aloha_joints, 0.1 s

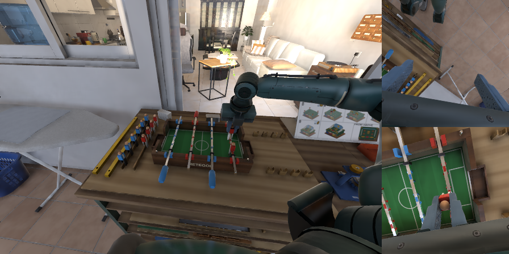R joints 112 69 -114 113 82 -80 -108, 454 -352 131, 22 -12 -97, -48 -88 0, 16. L joints 3 135 40 116 149 -97 46, 266 231 394, 0 0 -100, 0 100 0, 110. Torso joints 403. Base. Head -22 38. Camera 109 -33 484, 73 -30 -61, -37 -93 0
[0.046, 2.359, 0.694, 2.027, 2.600, -1.695, 0.810, 1.00, 1.962, 1.203, -1.986, 1.967, 1.436, -1.388, -1.879, 0.14, 0.403, 0.000, 0.000, 0.000, -0.384, 0.661]

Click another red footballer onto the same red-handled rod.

[0.046, 2.360, 0.694, 2.027, 2.600, -1.695, 0.810, 1.00, 1.961, 1.223, -1.986, 1.964, 1.431, -1.391, -1.900, 0.00, 0.403, 0.000, 0.000, 0.000, -0.382, 0.661]
